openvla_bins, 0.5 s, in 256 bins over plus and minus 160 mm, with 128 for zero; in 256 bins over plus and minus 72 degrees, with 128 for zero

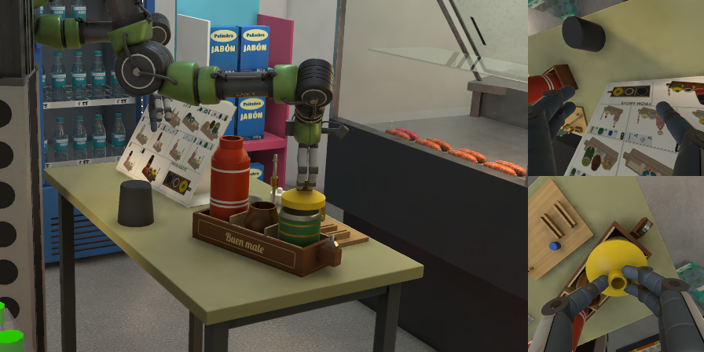R 85 13 1713, -4 96 28, 8 28 -96, 15, tips 0 -16 144, 12 16 145, -12 16 145. L -276 -143 2112, 11 99 -13, -33 16 93, 104, tips 0 61 145, 12 -60 147, -12 -60 147. Base. Camera 666, 5 -96 -28

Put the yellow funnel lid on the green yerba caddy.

126 133 129 127 128 128 0 128 128 128 128 128 128 128 128 128 128 128 128 128 128 128 211 128 128 128 128 128 128 128 128 128 128 128 128
